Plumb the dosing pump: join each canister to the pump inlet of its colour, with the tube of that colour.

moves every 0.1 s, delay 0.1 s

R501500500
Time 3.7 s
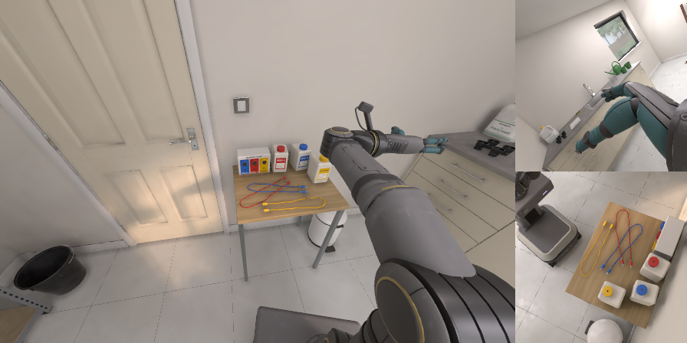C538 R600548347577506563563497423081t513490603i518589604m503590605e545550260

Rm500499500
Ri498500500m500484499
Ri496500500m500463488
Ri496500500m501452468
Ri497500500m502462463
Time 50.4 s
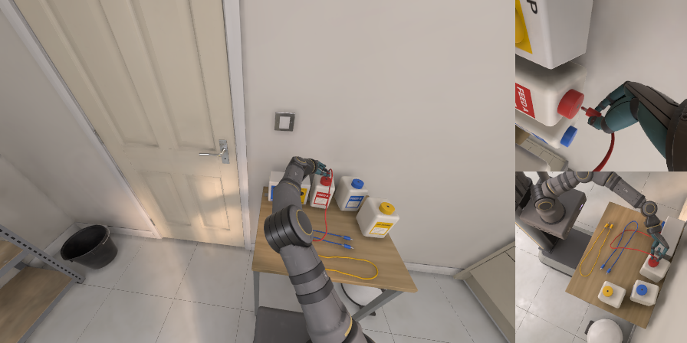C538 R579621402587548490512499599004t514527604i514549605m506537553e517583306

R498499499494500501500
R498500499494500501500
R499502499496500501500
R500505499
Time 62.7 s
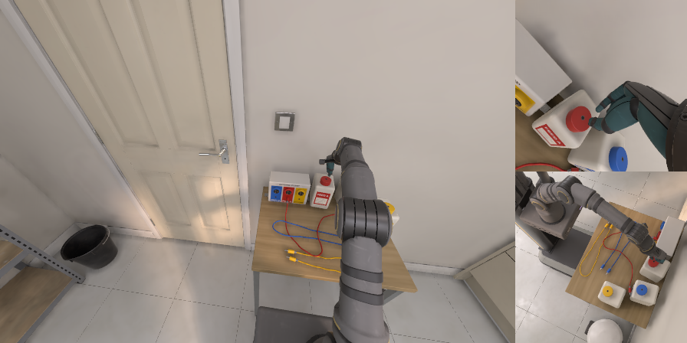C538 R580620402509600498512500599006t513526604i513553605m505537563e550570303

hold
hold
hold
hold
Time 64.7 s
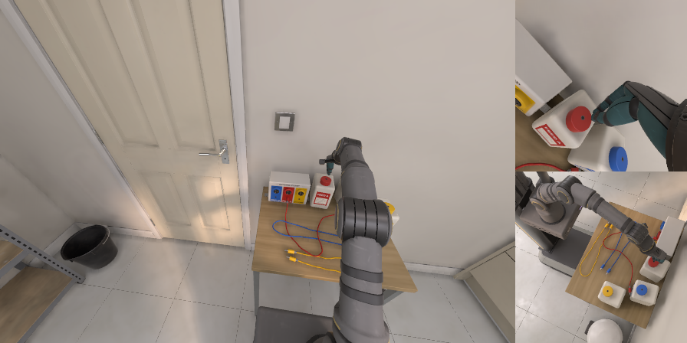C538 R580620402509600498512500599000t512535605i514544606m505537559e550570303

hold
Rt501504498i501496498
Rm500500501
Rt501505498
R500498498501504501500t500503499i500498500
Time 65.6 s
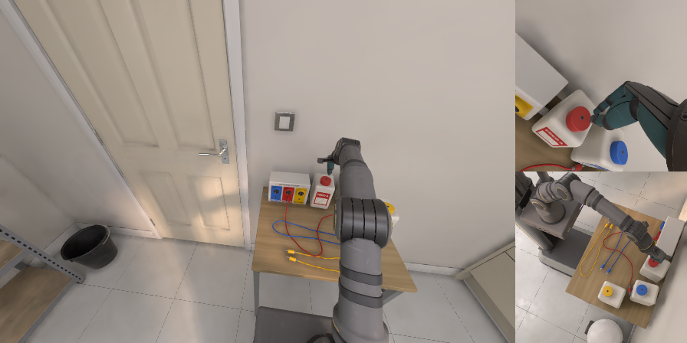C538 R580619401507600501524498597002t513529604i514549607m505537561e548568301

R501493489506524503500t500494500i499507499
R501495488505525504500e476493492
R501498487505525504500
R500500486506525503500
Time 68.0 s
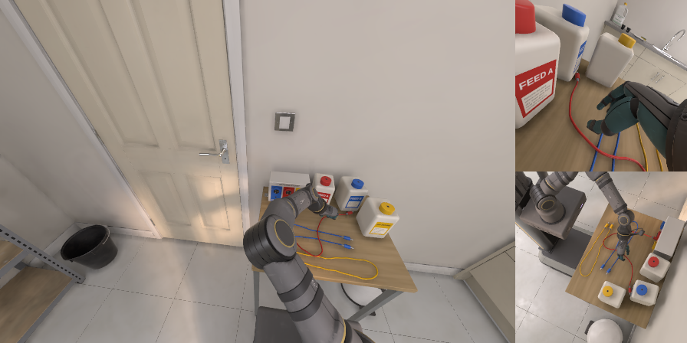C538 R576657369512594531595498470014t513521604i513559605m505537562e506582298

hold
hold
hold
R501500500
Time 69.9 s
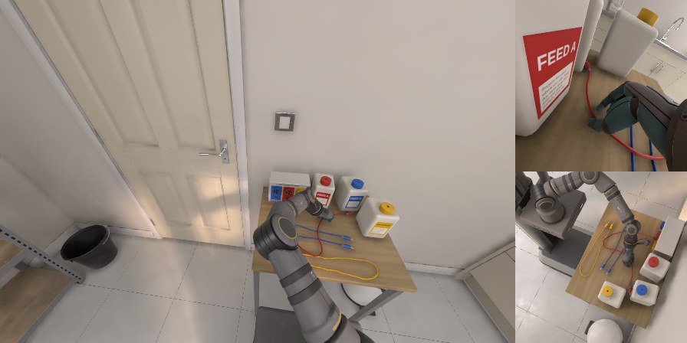C538 R579670377512594531593500463010t513524605i512556606m505536562e511595308

Rt500505500i500494500
Rt500505500
Ri500494500
Rt500505500i501491499
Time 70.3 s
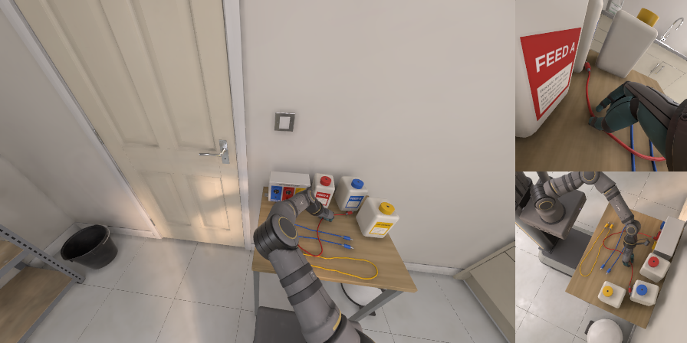C538 R579670377513594532593500463005t513528605i513554606m505537562e511595309

Rt500504500i501491499
Rt500504500i501491499
Rt500505500i501493499
R501502500500500500500i501494499
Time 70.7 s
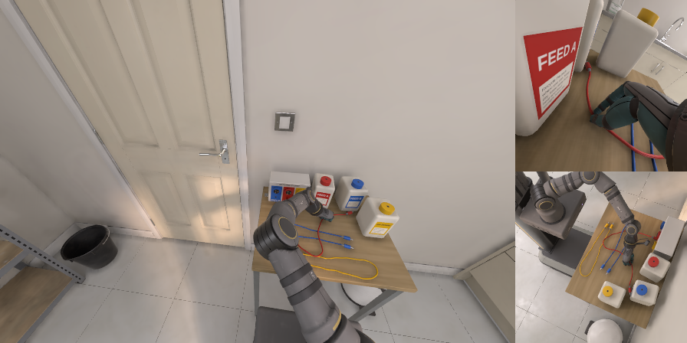C538 R579670377513594532593500464000t513532605i513546606m505537562e511595309

Rt500505500i501494499
Rt500507499i501494498
Rt500508499i501494498
Ri500497499
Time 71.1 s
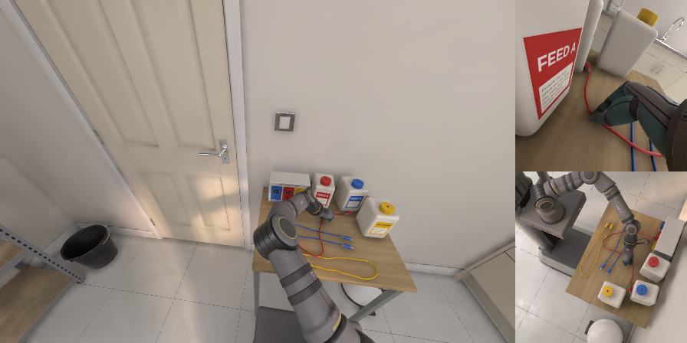C538 R579670377513594532593500464000t513533606i514542605m505537562e511595309

Rt500512497i501493498m500500499
Rt501515495i502490496m500500497
Rt501515495
Rm500500497
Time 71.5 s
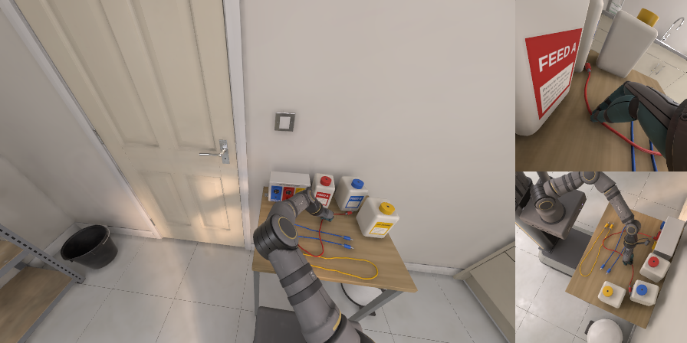C538 R579670378513594532593500464000t513534606i516541605m505537561e511595309

Ri500489495m500500497
hold
Rm500500497
hold
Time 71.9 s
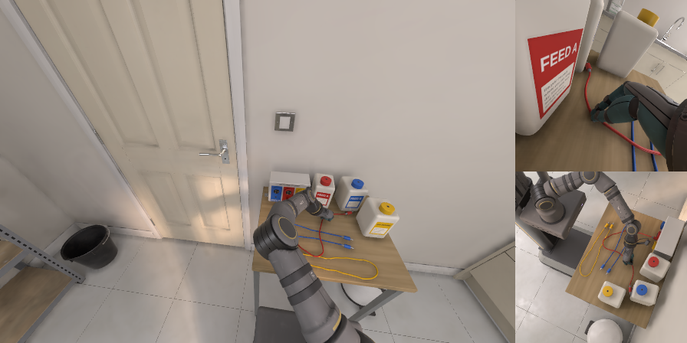C538 R579670378513594532593500464000t512535606i518539605m505537557e511595309

Rt502514496i498491496m500500498
Rm500500498
Rm500500498
R500503497m500500498
R495503494m500501498
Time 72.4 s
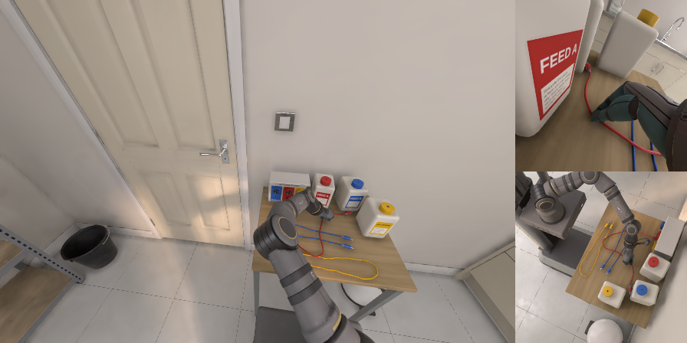C538 R579670378513594532593500464000t511535606i514541605m505537554e511595309

R488503490
R479503485
R471502481
R466502479
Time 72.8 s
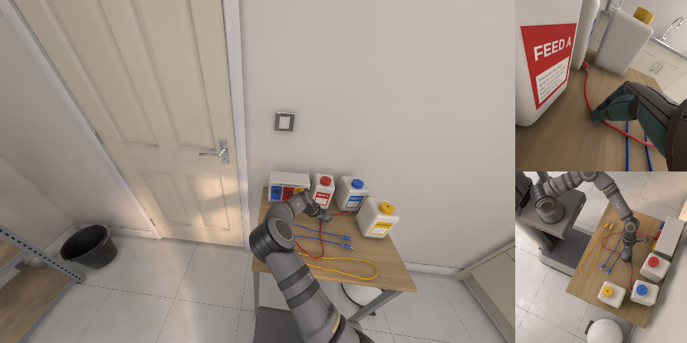C538 R575670375513594532593500464000t511535606i514542605m505538553e508594307

R464502477
R463502476
R462502476
R462503476
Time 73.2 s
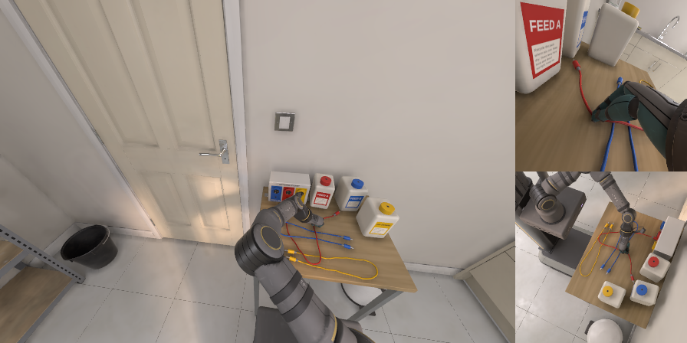C538 R564670368513594532593500464000t511535606i514542605m505538553e500591300

R463503476
R466503478
R470503480
R475503484
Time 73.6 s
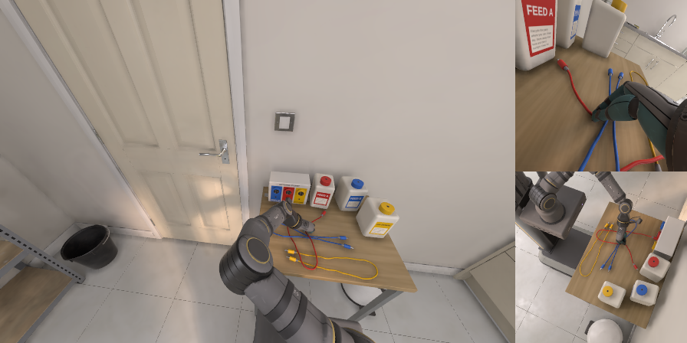C538 R553670361513594532593500464000t511536605i514542605m505538553e494590291

R481503487t503513496
R487503491t503507498i501495498m500500501
Rt502495499i499506500m500500504
Rt502487499i498514500m500499505
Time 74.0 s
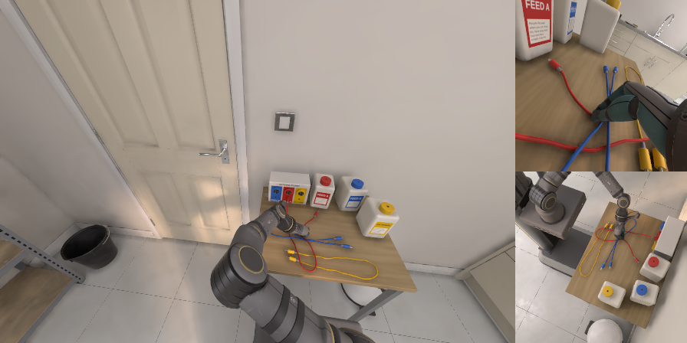C538 R547670357513594532593500464000t511536606i515542605m505538553e491589286

Rt501485499i498515500m500498507
Rt501485499i498515500m500498505
Rt500487499i498514500
Rt499491499i498513501m500500502
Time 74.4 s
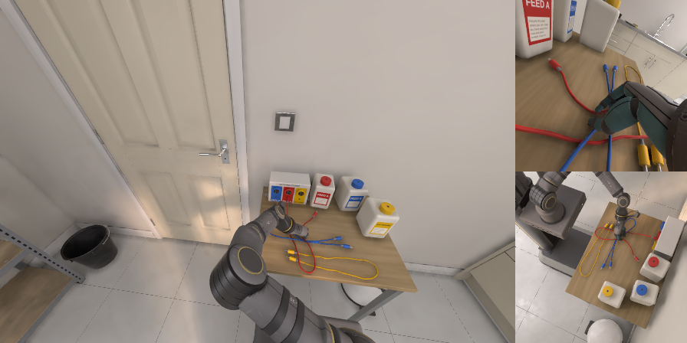C538 R546670357513594532593500464009t514523604i514552604m505536561e491589285

R501500500
R501494500
R501487500t500506500i501498500m500501500
R501478500t500511500i501491499m500500497
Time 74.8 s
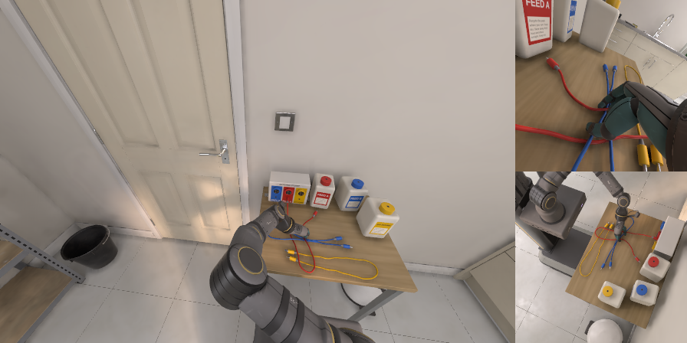C538 R546670357513594532593500464021t513517603i512563605m505536562e491589285

R501473500
R501472500t500498501i500501501m500500501
R501475500t500496501i500503501
R501483500t500500501i500499500m500500502
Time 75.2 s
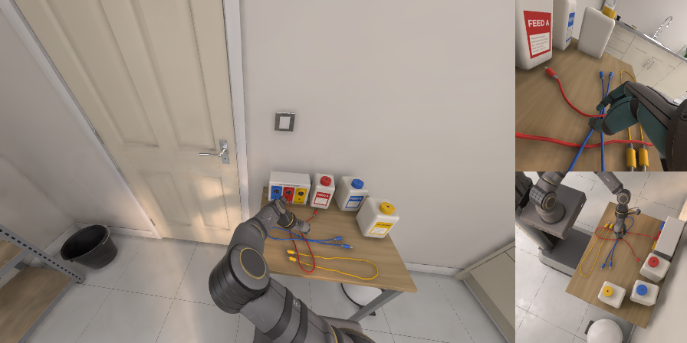C538 R546662357513594532593500464010t513524604i513557605m505536560e491584283

R501491500t500499500i500499500m500500501
Rt500502500i500498500
Rt500506499i500494499m500500498
Rt500499500i499500500m500500501
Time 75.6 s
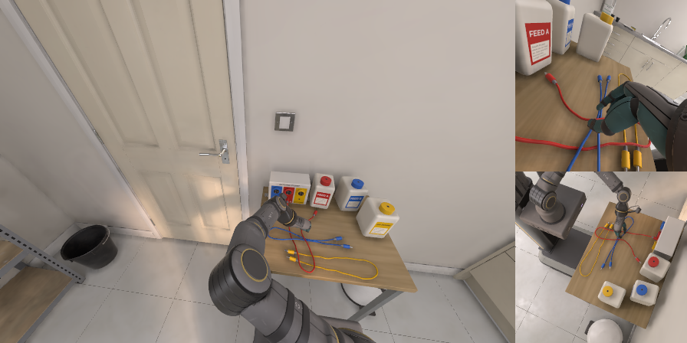C538 R546658357513594532593500464011t513523604i513557605m505536562e492582282

hold
Ri500503501
hold
hold
R507493507504503498500t500496500i500503500
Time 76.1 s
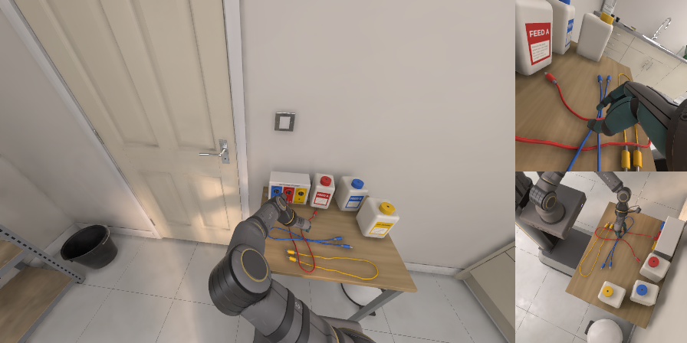C538 R546658357513594532593500464012t513522604i513557605m505536563e492582282

R513487514507506496500
R522485523512510494500
R528488529514512493500
R531497532515514492500
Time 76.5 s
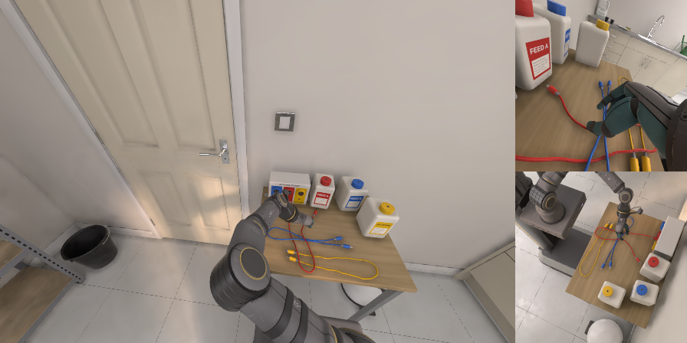C538 R550655362519590538590499457017t513519604i513560605m505536563e492584284

R532506533515513492500
R528513529513512492500
R524517524511509494500
R517517517509507496500
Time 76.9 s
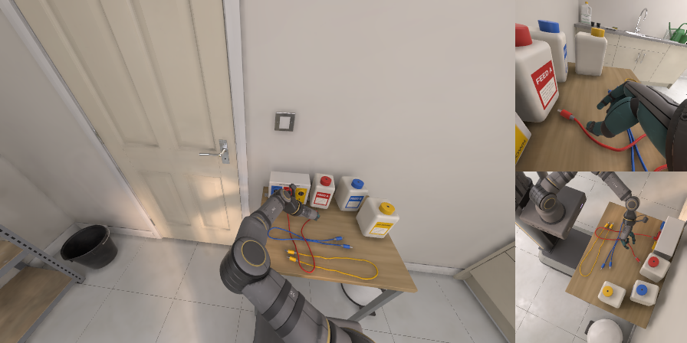C538 R560656372533581548583499444017t513519604i513560605m505536563e493594292

R512515512506505497500
R507510507
hold
R502501501501500500500
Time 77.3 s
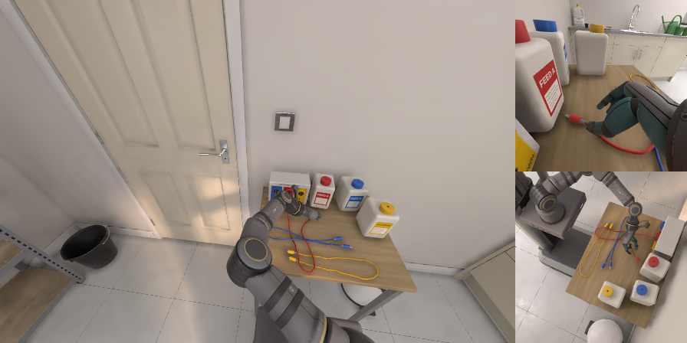C538 R564661376539577551580500439017t513519604i513560605m505536563e495602298

R501500500
hold
hold
R504501504500499500500
R508503509
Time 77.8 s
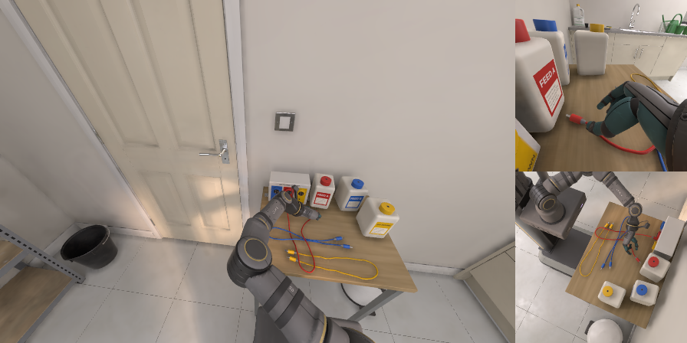C538 R564661376539577551580500440017t513519604i513560605m505536563e495602298

R512507514500498500500
R515511516500497500500
R513514515
R511516513
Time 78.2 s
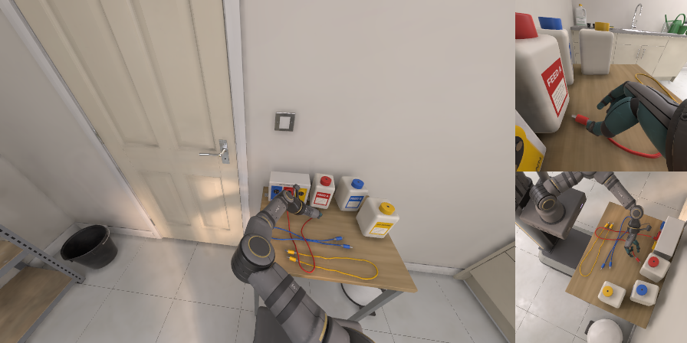C538 R567663380538577552581500441017t513519604i513560605m505536563e497604301

R508516509500499500500
R506515506
R504513504
R503510502
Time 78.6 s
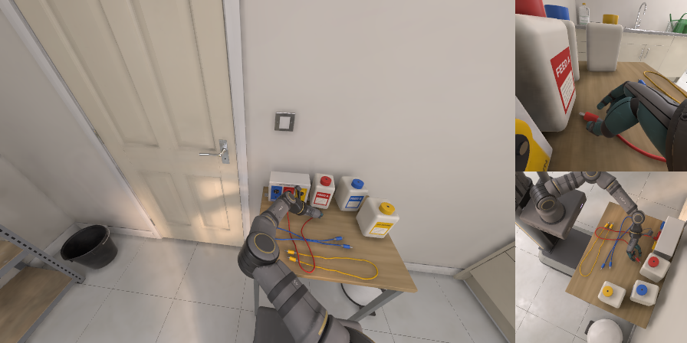C538 R570668383537577552582500442017t513519604i513560605m505536563e500608304

hold
R501503501
hold
Rt500502500i500497500
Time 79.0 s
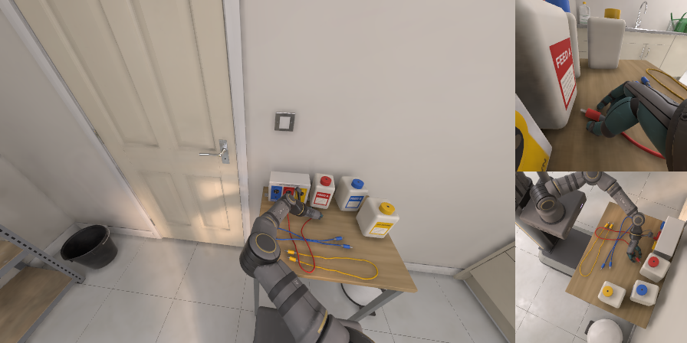C538 R571670384537576553582500442017t513519604i513560605m505536563e501609305

Rt500504500i500495500
hold
Rt500504501i500495500
Ri500494500
Rt500504500
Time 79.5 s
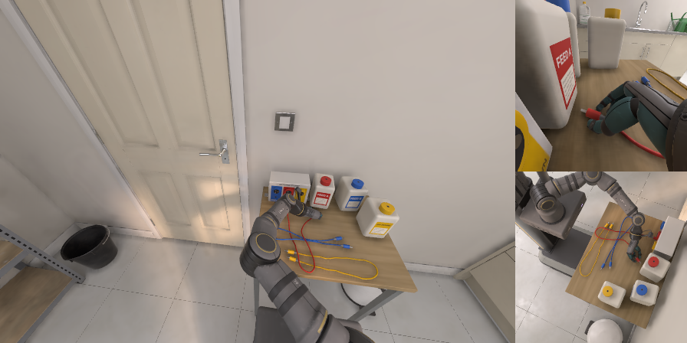C538 R571670384537576553582500442011t513522604i513556606m505536563e501609305

Rt499505500i500494500
Rt499506500i500494500
Rt499505500i500494500
Rt500506498i501493498m500500499
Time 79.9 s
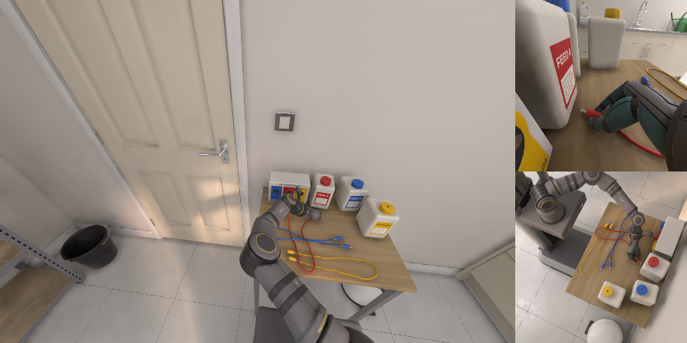C538 R571670384537576553582500442006t513525605i513550606m505536563e501609305

Rt501515494i503485493m500500498
Rt502523490i505477488m500500497
Rt502521491i504480490
R501501500t500514495i502487495m500500497
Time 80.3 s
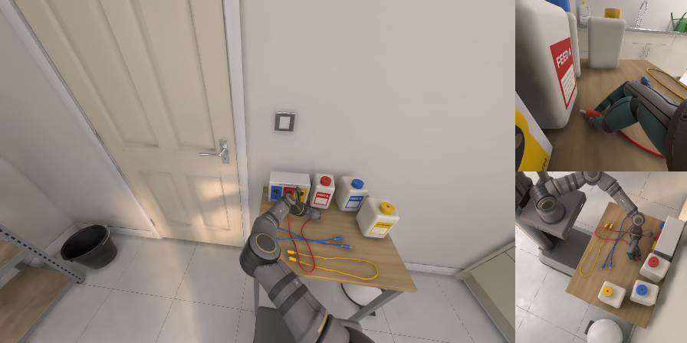C538 R570671384537576553582500443003t514527604i513548605m505536561e501609305

R501502500t500511497i502490497m500500497
Ri502490496
R501501500t500513496i502488495m500500497
R501500500t501516495i503485494
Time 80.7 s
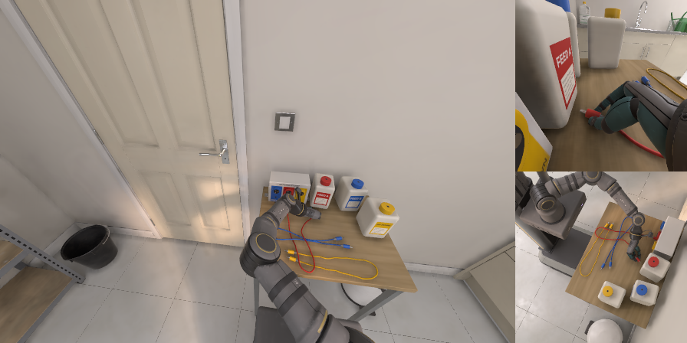C538 R571671384537576553582500442004t514526604i514549606m505536558e501610305

Rt501518493i503483492m500500497
Rt501520492i503480491
Rt501518493i500482492m500500498
Rt501515495i498485494m500501498
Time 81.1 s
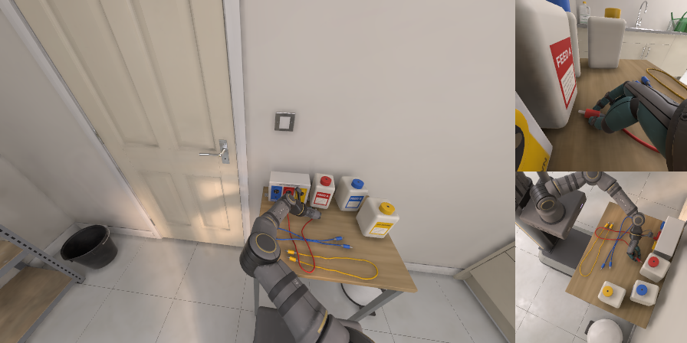C538 R571671384537576553582500443003t513527604i518548605m505536555e501609305

Rt502517494i501483493
Rt502515495i503485494
Rt502513496i502487495m500501499
Rt502510497i502490496
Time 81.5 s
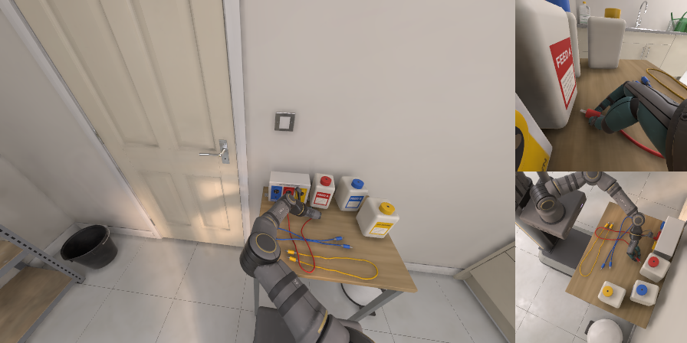C538 R571671384537576553582500442004t513527604i513549605m505537553e501609305

Rt501510497i501489496
Rt501512497i502488496
R501499500t501511497i502490496
R501496500
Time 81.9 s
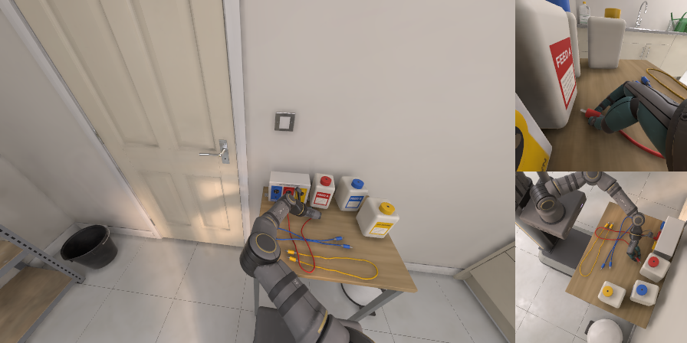C538 R571671384537576553582500442005t514526604i513549605m505538552e501609305

R500491500
R500485499
R499481498
R499480496
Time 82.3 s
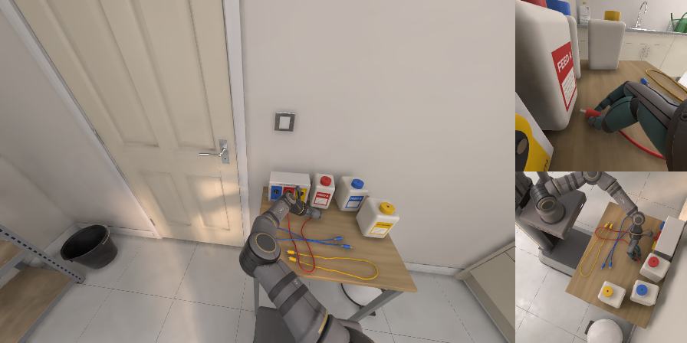C538 R570668384537576553582500443005t514527604i514549605m505538552e501608305

R501476494498498499500
R506472491494494498500
R512465489490490496500
R517458487486487494500
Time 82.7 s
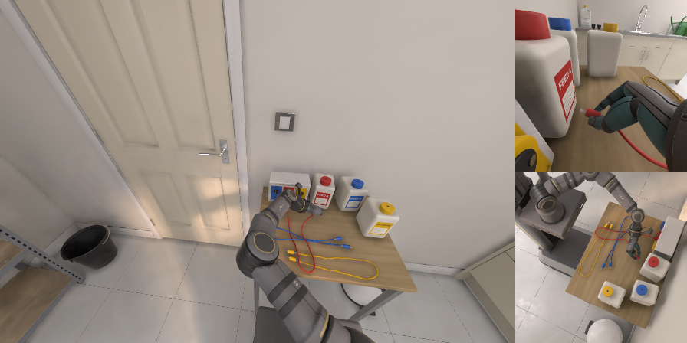C538 R570661382537577552583498444005t514527604i514549605m505538552e499603303

R519454487483485492500
R519454489482484491500
R519456491482483491500
R518458494482483492500
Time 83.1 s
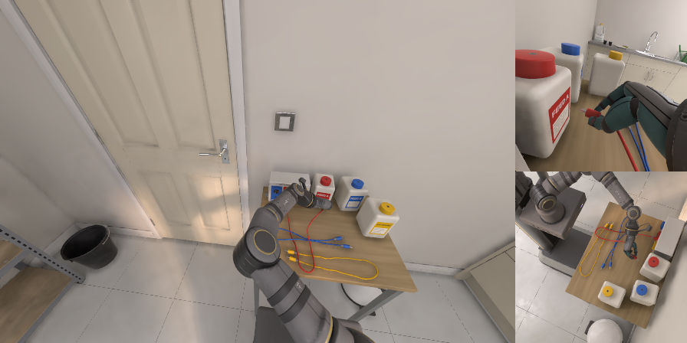C538 R576648378535583544590484459005t514527604i514549605m505538552e499594299

R517461496482483492500
R516463498482483492500
R515466500482483491500
R514469503483483491500
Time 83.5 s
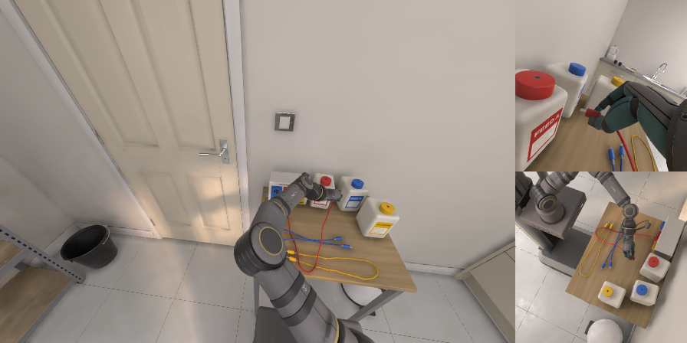C538 R581635376535588533593469482005t514527604i514549605m505538552e501585296

R513471505483483491500
R511474507483483492500
R510476508482483492500
R508478510482483492500
